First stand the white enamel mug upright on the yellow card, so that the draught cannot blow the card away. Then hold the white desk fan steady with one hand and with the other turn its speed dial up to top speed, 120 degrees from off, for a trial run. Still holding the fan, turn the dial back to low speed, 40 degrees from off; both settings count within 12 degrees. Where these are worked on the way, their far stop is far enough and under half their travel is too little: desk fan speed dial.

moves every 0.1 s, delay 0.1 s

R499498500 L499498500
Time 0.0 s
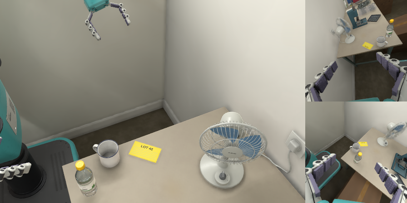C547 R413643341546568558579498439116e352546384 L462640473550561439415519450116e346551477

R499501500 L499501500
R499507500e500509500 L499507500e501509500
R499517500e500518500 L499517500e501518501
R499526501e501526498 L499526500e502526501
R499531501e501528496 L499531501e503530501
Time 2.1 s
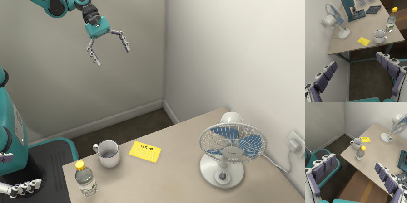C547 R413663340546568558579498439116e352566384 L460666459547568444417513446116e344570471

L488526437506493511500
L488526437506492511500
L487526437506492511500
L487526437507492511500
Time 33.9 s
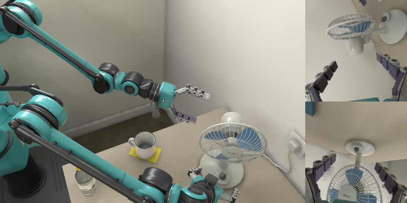C547 R551705355543567560419500559116e430624353 L541674405593524473477597504116e393610446

hold
hold
hold
hold
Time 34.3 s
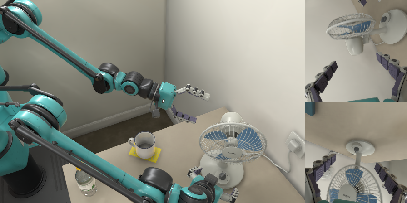C547 R551705355543567560419500559116e430624353 L541674405593524473476597504116e393610446

hold
hold
hold
hold
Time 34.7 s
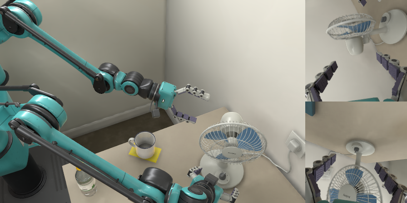C547 R551705355543567560419500559116e430624353 L541674405593524473476597504116e393610446

done
